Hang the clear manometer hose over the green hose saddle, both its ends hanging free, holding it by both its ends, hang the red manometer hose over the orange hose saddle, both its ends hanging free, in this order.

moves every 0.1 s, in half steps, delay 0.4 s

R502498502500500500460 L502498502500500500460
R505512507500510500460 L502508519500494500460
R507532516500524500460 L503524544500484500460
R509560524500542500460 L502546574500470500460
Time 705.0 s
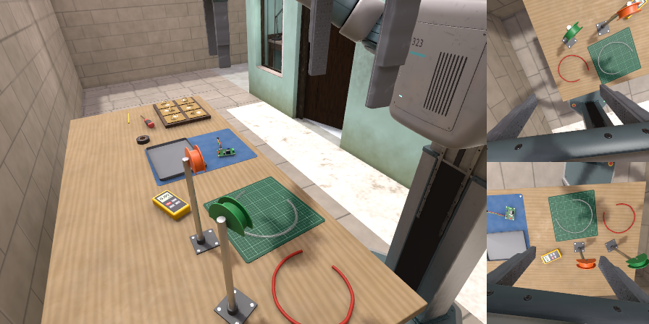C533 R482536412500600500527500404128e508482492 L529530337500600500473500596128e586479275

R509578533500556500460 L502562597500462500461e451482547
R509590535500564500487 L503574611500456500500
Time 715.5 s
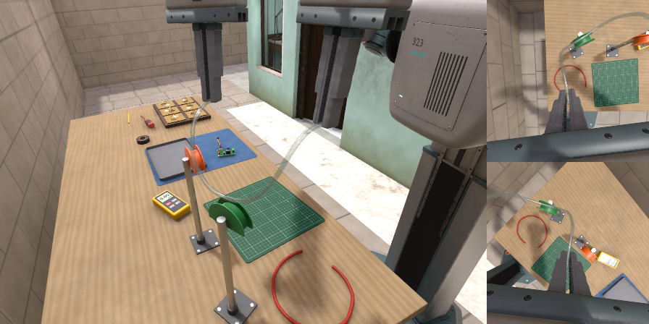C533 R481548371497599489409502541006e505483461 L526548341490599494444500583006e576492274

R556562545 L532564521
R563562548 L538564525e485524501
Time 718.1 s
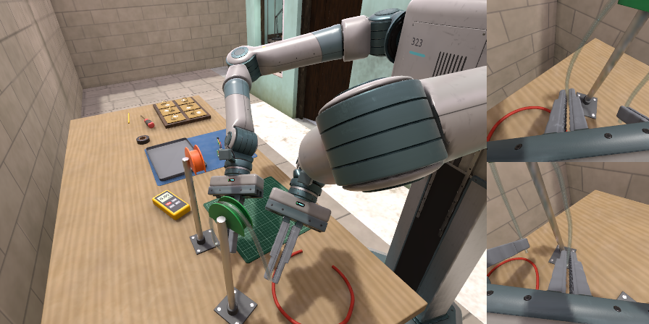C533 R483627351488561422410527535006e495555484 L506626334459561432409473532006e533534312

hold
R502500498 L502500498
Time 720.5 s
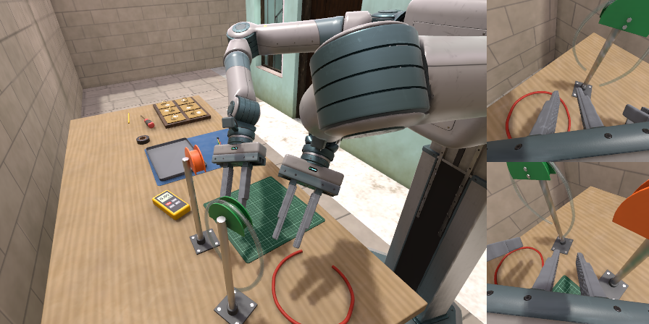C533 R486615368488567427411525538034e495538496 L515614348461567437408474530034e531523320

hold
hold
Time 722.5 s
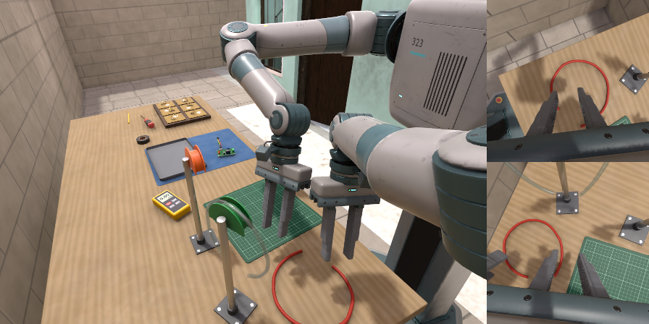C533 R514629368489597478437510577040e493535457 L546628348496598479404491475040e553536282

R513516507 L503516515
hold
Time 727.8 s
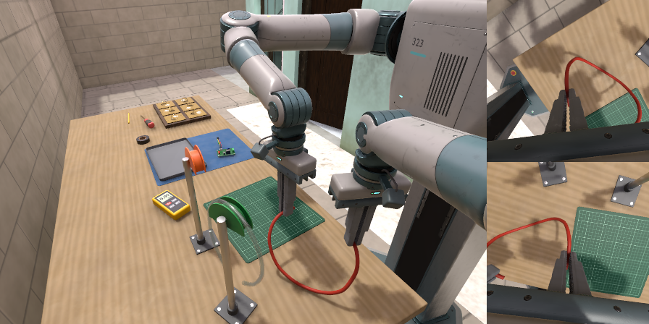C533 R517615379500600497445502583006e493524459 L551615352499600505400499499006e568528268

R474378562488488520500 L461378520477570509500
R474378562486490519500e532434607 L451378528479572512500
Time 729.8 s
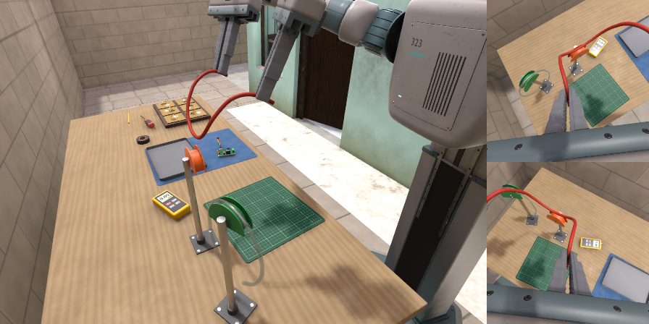C533 R480545422472589465425502566006e515501527 L504545374461592497492500600006e557486295

hold
R505498495 L503498495
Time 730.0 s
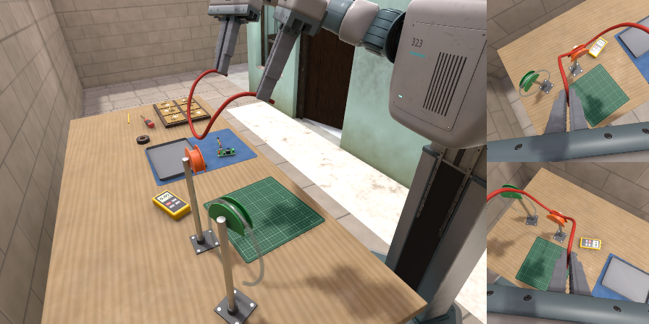C533 R480545422472589465425502566006e515501527 L504545374461592497492500600006e557486295

hold
hold
hold
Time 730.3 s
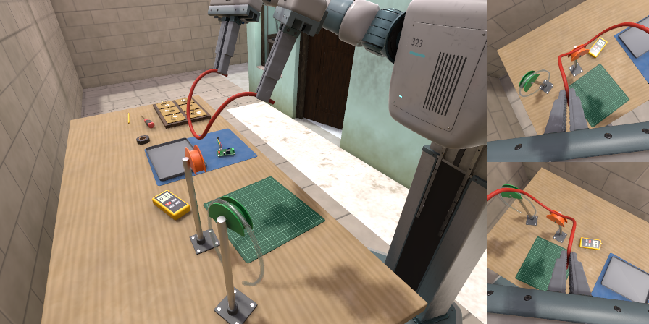C533 R480545422472589465425502566006e515501527 L504545374461592497492500600006e557486295

hold
R502498498
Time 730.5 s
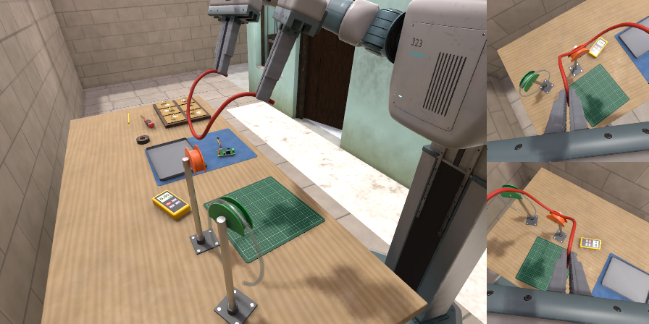C533 R480545422472589465425502566006e515501527 L504545374461592497492500600006e557486295

hold
R498504498 L498506498
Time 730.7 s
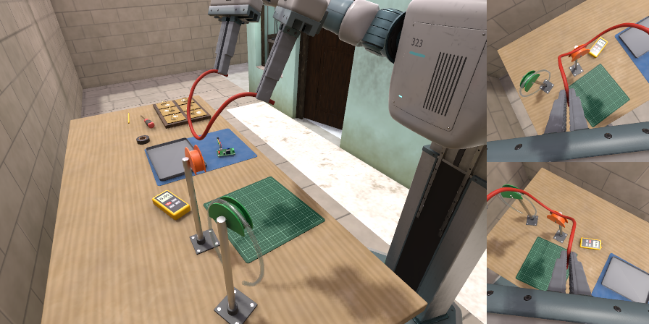C533 R480545422472589465425502566006e515501527 L504545373461592497492500600006e557486295

R489520494 L489522494
R483538492 L483538492
R485552493 L485552493
R493560496e491526502 L495560497
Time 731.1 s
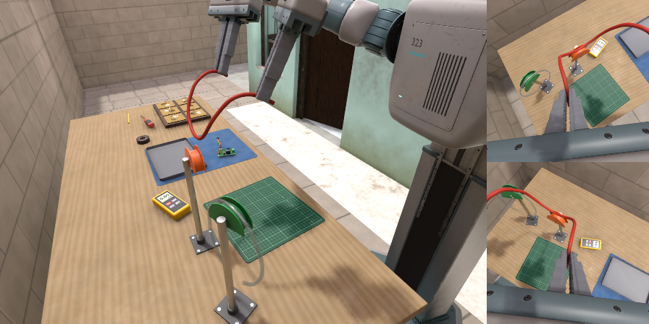C533 R480546421472589465425502566006e515501527 L504545373461592497492500600006e557486295

R504564501 L504566501
R517566506 L517568508
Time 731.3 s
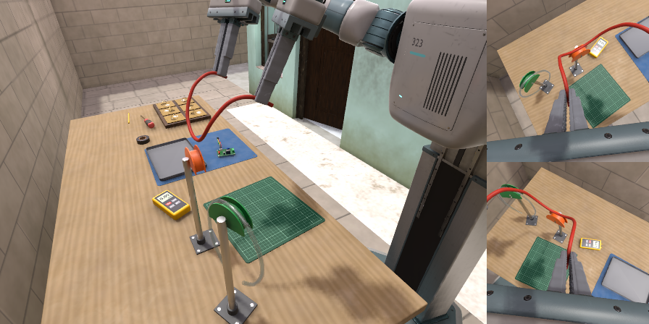C533 R479548421472589465425502566006e514502526 L503548373461592497492500600006e556488294

R532568511 L532568515
R545570518 L546570522
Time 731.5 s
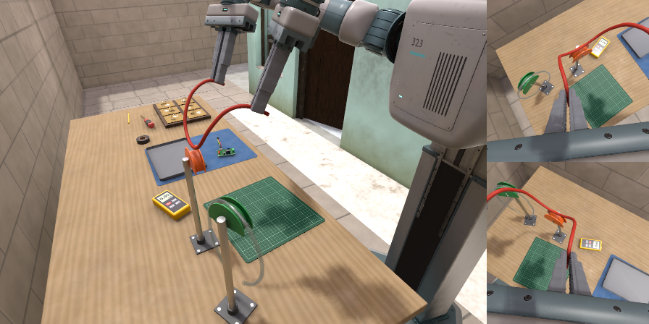C533 R478552420472589465425502566006e513504526 L501552372461592497492500600006e555490294

R555572522 L557572529
R555580520496500499500e514542532 L557580529502500502500e471534518
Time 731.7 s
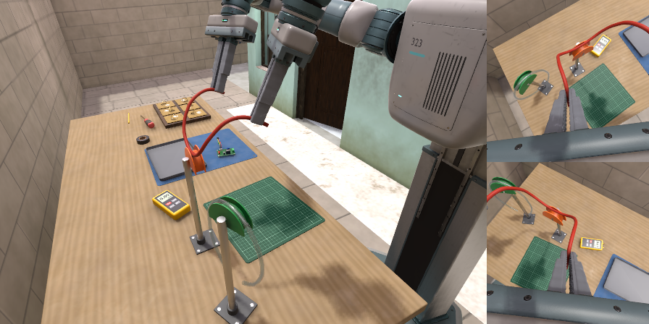C533 R478559421472589465425502566006e513507527 L502559373461592497492500600006e553494294

R546594514492502500500e513554534 L546594524505498507500e470550516
R532608503485504501500e511570535 L525608518508496512500
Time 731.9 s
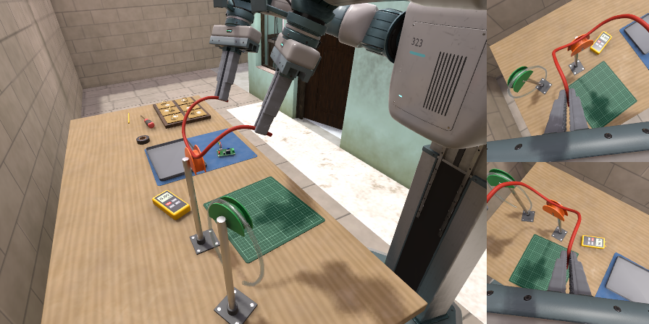C533 R480564422471589465425502566006e513508528 L504564374461592497492500600006e552495294

R515618489479504504500e508586528 L504620511513496517500
R501620478475506503500e506594522 L484624507514494521500
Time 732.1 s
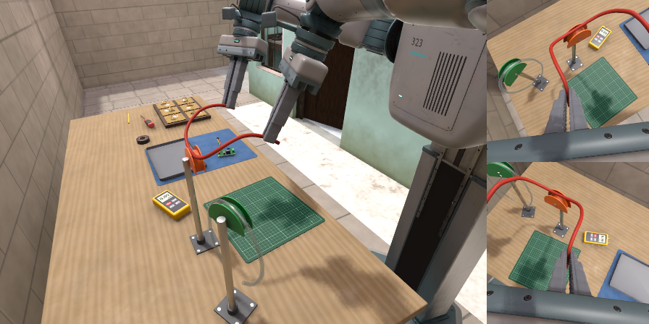C533 R486572424471589465425502566006e514513532 L510572377461592497492500600006e549499296

R492620470472506504500 L472622504515494524500
R484616462471506504500 L463618502515494526500
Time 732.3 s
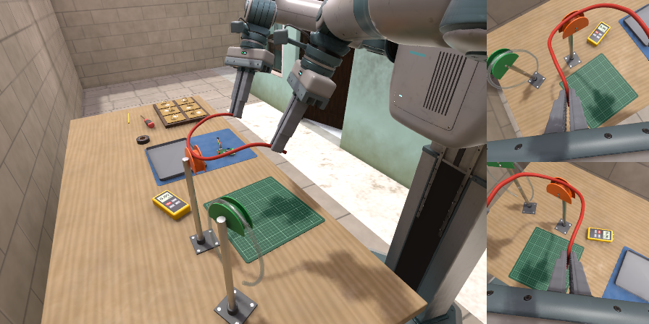C533 R489580425471588462425504567006e515518535 L513580379458591498491498600006e546504297

R473612455470506506500e499598496 L449612497514494528500
R458604448470506506500e495598485 L434604492514494528500
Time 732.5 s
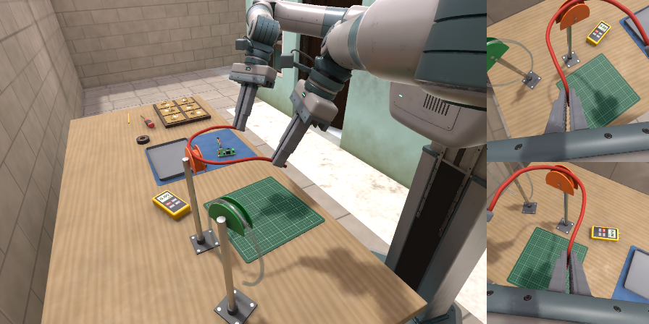C533 R489591424470585456426508567006e516526537 L511591380453588500490494599006e544513297

R444592439470506506500e488594469 L419592485515494526500
R434580435472506506500e486590462 L411578479515494524500
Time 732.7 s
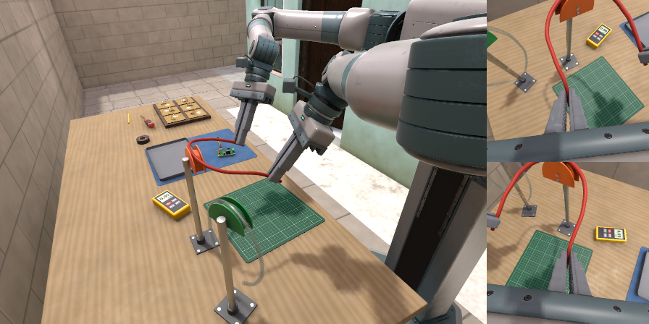C533 R488601421468581450428513568006e516535538 L508601380447585503488489599006e542524296

R430564434476506505500e480576453 L407564478512496521500
R435550439483506504500e478562450 L413548477509496516500
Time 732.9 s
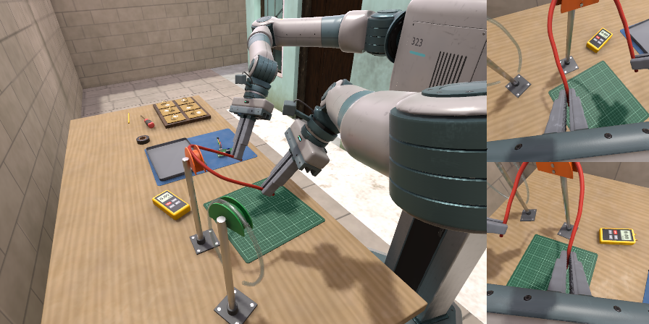C533 R484610417466576444429518568006e516542537 L503610380440580505488484598006e543535295

R442534447489504504500e475542447 L422534481506498511500
R456518458493502503500e478524458 L440518485
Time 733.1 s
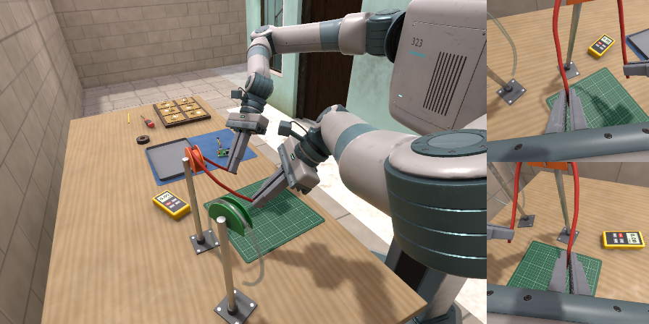C533 R481616413465572440429522567006e515546536 L498616379436576507487480597006e544539294

R475506474e484510470 L465508490
hold
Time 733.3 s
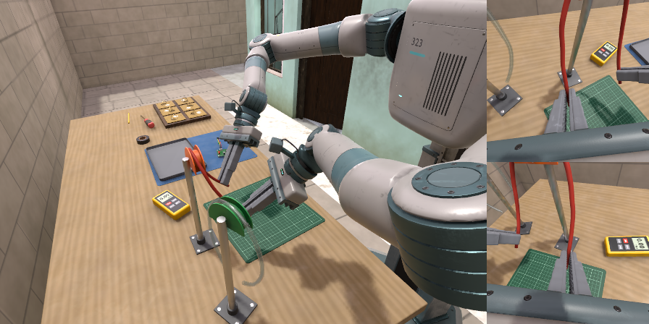C533 R475622407463567436430526567006e514553532 L490622377431572509487476596006e546546292

hold
R502498500
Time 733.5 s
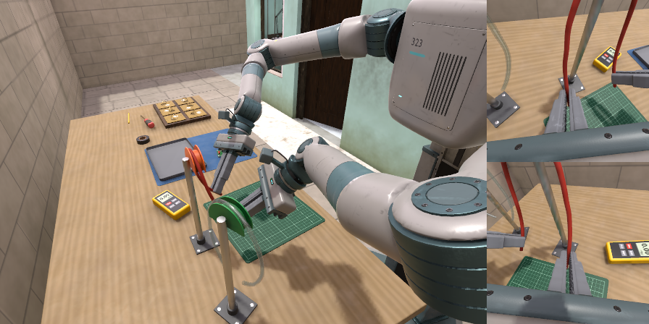C533 R469625402462565434431528566006e511558527 L482625375429570509487474596006e547550291

hold
R500498500500500500528 L500498500500500502528
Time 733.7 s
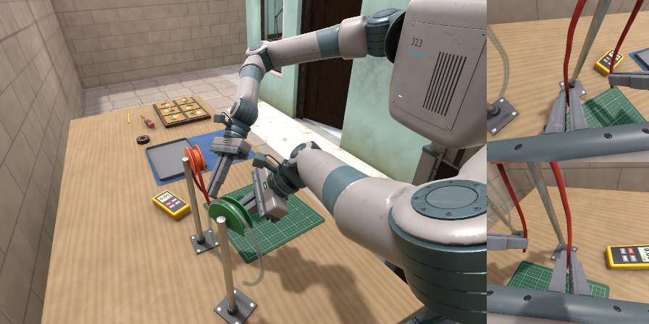C533 R467626401462564433431528566006e511559526 L480626375429570509487474596006e547551291

hold
hold
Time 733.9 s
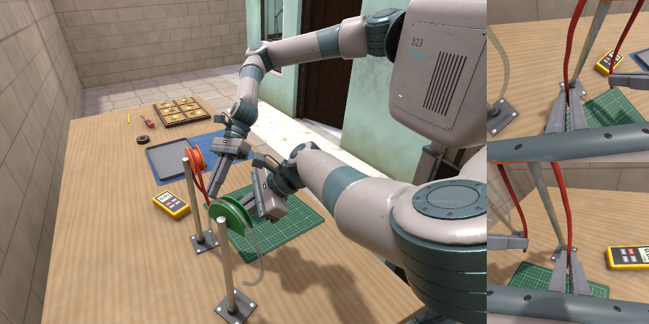C533 R467626400462564433431528567006e511559525 L480626375429569509487474596006e547550291

R502498498
R504496501 L504496499
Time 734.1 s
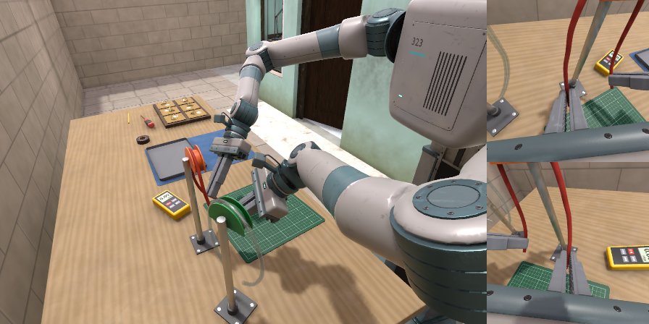C533 R467626401462564433431528566019e511559525 L480626375429569509487474596022e547551291

R510486510 L517484498
R519472527502500500500 L532470495500500498500
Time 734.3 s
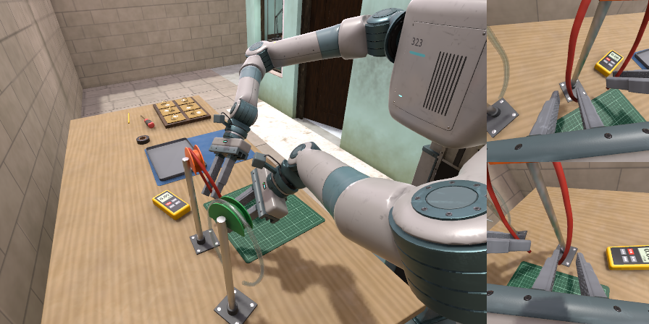C533 R467626401462564433431528566034e511559525 L480626375428569509487474596034e547551291

R533452548507500497500 L555448491499500494500
R543438565511500494500 L574434489499500487500e509440479
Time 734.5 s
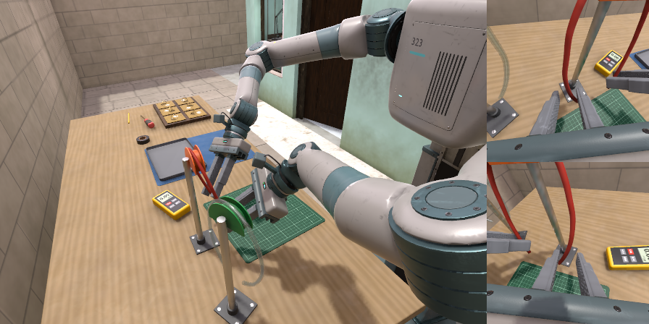C533 R467626401462564433431528566034e511559525 L480626375428569509488474596034e547551291

R549430574514500493500 L585424488498498483500e507422479
R549432576514500491500 L586424488498498483500
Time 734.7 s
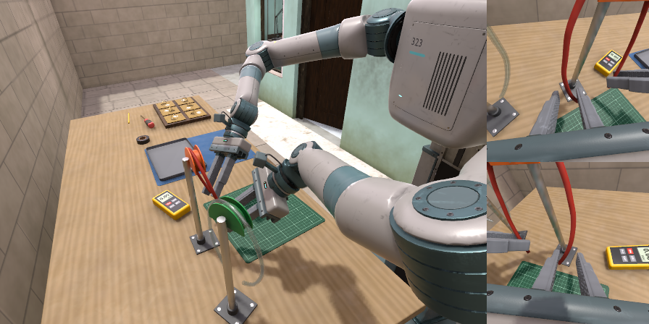C533 R468624402462564434431528567034e511558527 L482624375428569509487474596034e547550290

R543442567514500491500e525428544 L576436488498500483500
R536452553512500492500 L562448489497500487500
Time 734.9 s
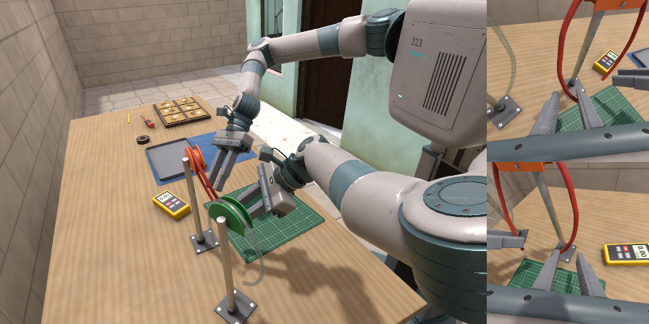C533 R471619407462566435431527567034e513553531 L487619374430571509487475596034e548546288

R524468532 L539468492498500491500
hold
